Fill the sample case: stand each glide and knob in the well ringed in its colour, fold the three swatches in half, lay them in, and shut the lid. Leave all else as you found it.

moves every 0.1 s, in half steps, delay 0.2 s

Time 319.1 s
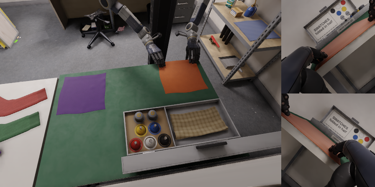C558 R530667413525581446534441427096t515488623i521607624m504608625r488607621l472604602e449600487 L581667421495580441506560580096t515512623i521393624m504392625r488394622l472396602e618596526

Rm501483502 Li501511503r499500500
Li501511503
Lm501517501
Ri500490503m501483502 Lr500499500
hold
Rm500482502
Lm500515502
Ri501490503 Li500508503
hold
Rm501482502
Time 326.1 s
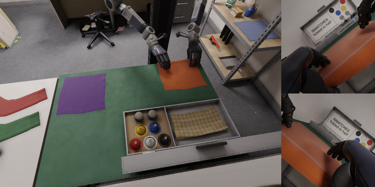C558 R537660402524582448534442426084t515497624i521596625m504596625r488597621l472597606e456604490 L579661409495582443507557582069t516494626i520410627m504409626r488405622l473405607e609601524

R499486510 L501488510t499500500
R501488508 L501488508t500495501
R501488504 L499486506t500494501
R499486504 L499486504t500496501
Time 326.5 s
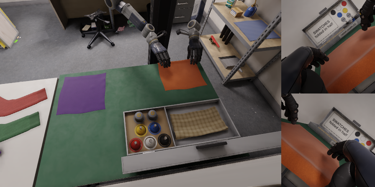C558 R537657404524582448534443425084t515497624i521596625m504596625r488597621l472597606e456602492 L579657410495582443507557582089t515508623i521403625m504404626r488404622l473406607e607599527

R497486504 L499486504
R500486502 L500486502t500499500
R502486500 L500488500
R500488500 L500490498
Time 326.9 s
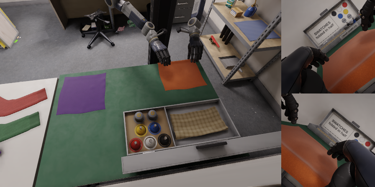C558 R536654404524582448534443425084t515497624i521596625m504596625r488597621l472597606e456601494 L579654411495582443507557582084t515502625i521404625m504404626r488404622l473406607e606596529

R500492498 L500492498
R500494498 L500494500
hold
hold
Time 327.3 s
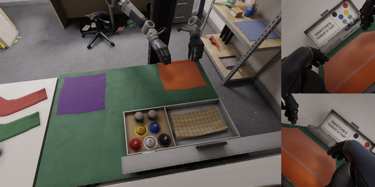C558 R537652404524582448534443425084t515497624i521596625m504596625r488597621l472597606e456600495 L579652411495582443507557582084t515502624i521404625m504404626r488404622l473406607e605596529

hold
R499502506496500499500t500508500i500491500m500491500r500491500l500495502 L499500506496500499500t500491500i500509500m500508500r500508500l500509502
R498504512494500497500t500512500i500487500m500488500r500487500l500491503 L498502512494500501500t500487500i500512500m500511500r500512500l500513502
R495506518490500497500t500512500i500488500m500488500r500487500 L500506516490500501500t500488500i500512500m500511500r500512500l500511501e545496494
R495506520489500494500t500511500i500490500m500489500r500489500l500492501 L499506520488500500500t500489500i500511500m500512500r500511500e550496491
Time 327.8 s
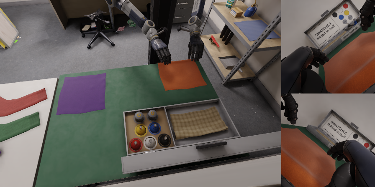C558 R536652405524582447534442426080t515499624i521593625m504594625r488594621l472596607e455600495 L579652411495581442507558581079t515500624i521406625m504406626r488406622l473409609e606596530

R497508518489498494500t500504500i500495500m500495500r500495500l500494500 L499508520488500500500t500495500i500503500m500502499r500505500l499498499
R498510516487500494500t500503500i500496500m500496500r500496500l500495500 L500510516486500500500t501480497i500510499m500505499r500504500l499500499
R496514514487500494500t500503500l500496500 L500514514486500502500t500501500i500501500m500501500
R496518514489500494500t500499500i500499500m500499500r500499500 L500518514488500502500t501485498i500510499m500508500l500501500
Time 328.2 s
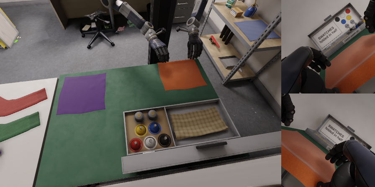C558 R536653409528576441532434432051t515513624i521579625m504579625r488579621l472583609e449600488 L578653415494576435507565575051t515485624i521420625m504419625r488421622l473419609e617595527

R496520512489500494500t500510499i500494500m500497500 L500520514488500502500t500507501i500498500m500502500
R496520512487500494500t500502500i500499500m500499500 L500520512486500500500
R495520507487500494500t500511498i500495499m500497499 L501520508486500500500
R495518505489500494500t500497500i500503500m500501500e509514491 L501518506486500502500
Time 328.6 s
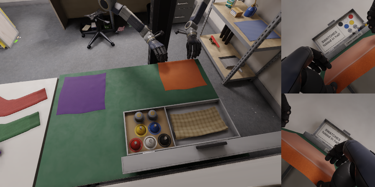C558 R535657411531568434529427438042t515518624i521575625m504576625r488578621l472580609e448602483 L578657418493568427506573568038t516478624i521426625m504424625r488422622l472420609e621597524

R497516504489500494500 L501516504488500502500
R498514502489500494500 L502514502488500500500
R498514500489500494500 L504514501486500500500
R496512499487500494500 L504512501486500502500
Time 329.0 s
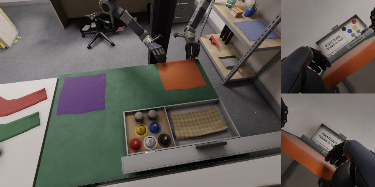C558 R534660412534560428525420446044t515517624i521577625m504577625r488578621l472580609e450605480 L579660419493560421506580560046t515483624i521423625m504423625r488422622l472420609e621601520

R496510499486500496500 L502510500488500502500
R498508498488500496500 L500506498488498500500
R501502490493500495500 L501502492490500501500
R502498484494500497500 L502500484494500501500
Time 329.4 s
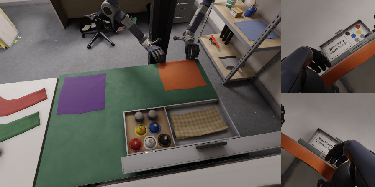C558 R534662412536552423523415453046t515516624i521577625m504577625r488578621l472580609e452608478 L579662419492553415505585552046t515484624i521423625m504423625r488422622l472420609e621604517

R503498482496500497500 L505498482496500499500
R502498484496500499500 L504498484
L501500492498500500500
L500500498
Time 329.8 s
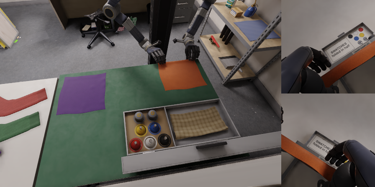C558 R534662409538548421520412457046t515516624i521577625m504577625r488578621l472580609e454610476 L580662416492547412504588547046t515484624i521423625m504423625r488422622l472420609e620607514

R500500500
hold
L500498500
R500496500 L500496500
R500492502500502498500 L500494502
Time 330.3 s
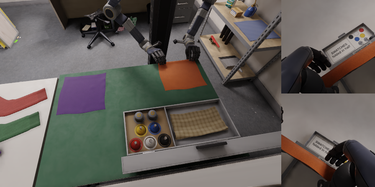C558 R534662408538547420520412458046t515516624i521577625m504577625r488578621l472580609e455610475 L580662415492547412505588546046t515484624i521423625m504423625r488422622l472420609e620607513

R497490504 L502492502502500502500
R497488504 L501488504
R499488504 L499488504
R501488504 L497488504e508494503
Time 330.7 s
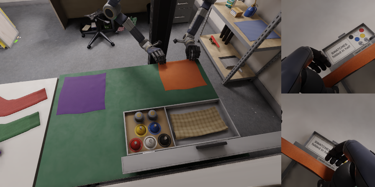C558 R534661408537547420519412458046t515516624i521577625m504577625r488578621l472580609e454609476 L580661415492547412504588547046t515484624i521423625m504423625r488422622l472420609e620607514

R499486504 L499488506
R499488506 L499486506
R499488506 L499486506
R499486506 L499488506
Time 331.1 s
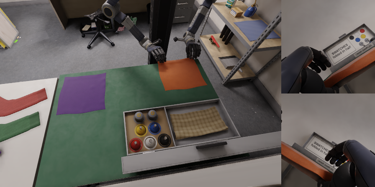C558 R534658409537547420519412457046t515516624i521577625m504577625r488578621l472580609e452608477 L580658416492547412504588547046t515484624i521423625m504423625r488422622l472420609e622604516

R499488504 L499488504
R499488504 L499488504
R500488502 L500488502
R500490502 L500490502
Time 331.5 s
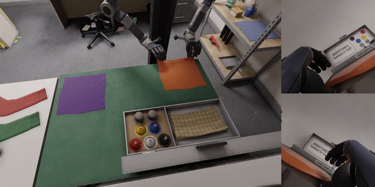C558 R534655410537547420519412458046t515516624i521577625m504577625r488578621l472580609e451607477 L580655417492547412504588547046t515484624i521423625m504423625r488422622l472420609e622603517

R500492500 L500492500
L500494500
R500498500
hold
